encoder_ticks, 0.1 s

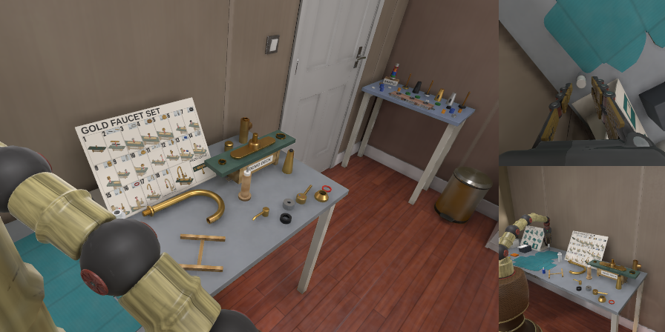R joints -22 55 9 41 0 75 -40, 787 315 121, -1 0 -100, -88 47 1, 42. Torso joints 116. Base. Camera -131 168 818, 57 -59 -57, -67 -74 9
1793,2679,2146,2517,2052,2896,1598,42,116,0,0,2048

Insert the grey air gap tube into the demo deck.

1794,2692,2153,2515,2052,2879,1594,42,115,0,0,2048
